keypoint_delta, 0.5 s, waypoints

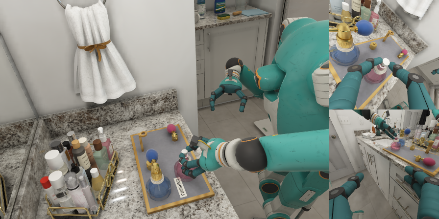R 186 557 824, -30 30 -90, -95 -1 31, 91, tips 0 -55 145, 12 54 147, -12 54 147. L 17 523 545, -56 54 62, 48 -41 78, 25, tips 0 18 149, 12 -12 148, -12 -37 147. Base. Camera 633, -5 55 83, 100 10 0

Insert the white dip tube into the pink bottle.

R500500500505500498496500501t500500500i500500500m500500500 L500510499498503497502499504t500498499i500502499m500500500 B500500500
